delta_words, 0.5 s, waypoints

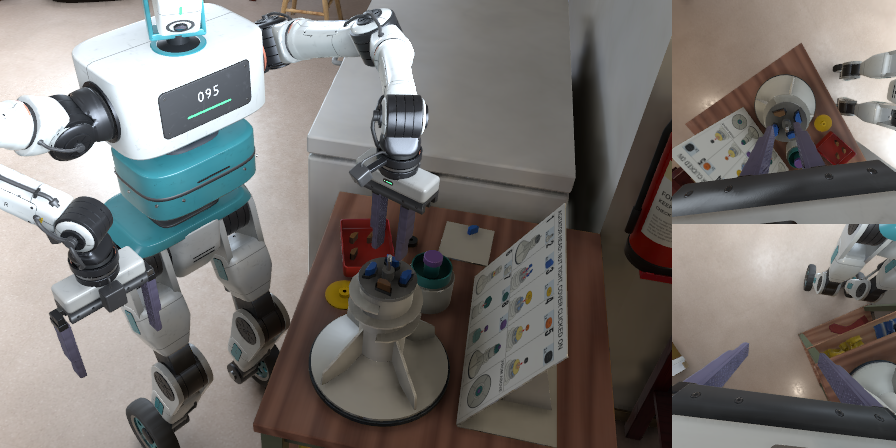R -333 903 729, 0 100 0, 72 0 70, 128. L 110 807 872, 0 100 0, -79 0 61, 36. Base. Camera 1881, 1 66 75, 100 -2 0

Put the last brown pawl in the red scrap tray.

R right 0 L left 6 down 16 near 20 ccw 32 B500500500
